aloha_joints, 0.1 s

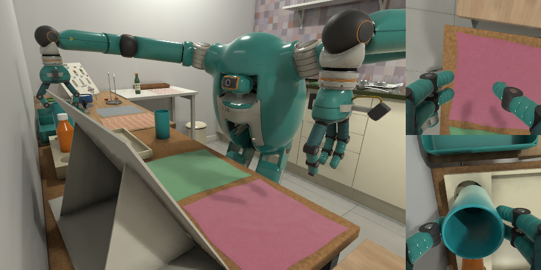R joints 102 69 -75 51 -83 93 22, 613 -444 954, 0 1 -100, -96 29 1, 54, tips 0 -37 145, 12 34 147, -12 34 146. L joints 90 94 -67 103 -79 86 20, 469 395 939, 0 -1 -100, 98 -20 0, 45, tips 0 31 145, 12 -30 147, -12 -30 147. Torso joints 427. Base. Camera 947 482 1138, -74 -60 -32, -63 78 1
[1.574, 1.632, -1.177, 1.794, -1.387, 1.503, 0.344, 0.35, 0.000, 0.031, 0.145, 0.012, -0.030, 0.147, -0.012, -0.030, 0.147, 1.781, 1.199, -1.306, 0.884, -1.445, 1.623, 0.386, 0.43, 0.000, -0.037, 0.145, 0.012, 0.034, 0.147, -0.012, 0.034, 0.146, 0.427, 0.000, 0.000, 0.000]

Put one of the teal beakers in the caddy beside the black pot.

[1.572, 1.632, -1.178, 1.793, -1.386, 1.500, 0.343, 0.36, 0.000, 0.032, 0.146, 0.012, -0.031, 0.147, -0.012, -0.031, 0.147, 1.775, 1.170, -1.301, 0.833, -1.463, 1.610, 0.369, 0.31, 0.000, -0.020, 0.142, 0.012, 0.019, 0.144, -0.012, 0.020, 0.144, 0.428, 0.000, 0.000, 0.000]
